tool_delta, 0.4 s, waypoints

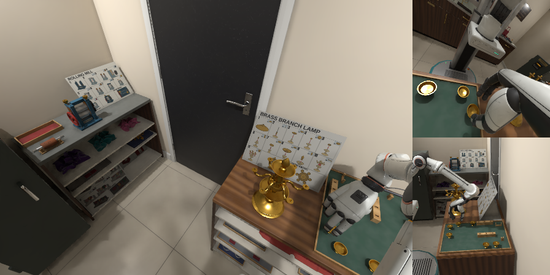R 520 728 299, -2 100 -2, -87 -2 -49, 51, tips 22 31 177, 34 102 178, 9 103 178, -14 57 94, -30 55 85. Base. Camera 1591, 0 67 75, 100 0 0

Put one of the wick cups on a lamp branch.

R498495501502500500499t500500500r500500500l500500500 B500500500
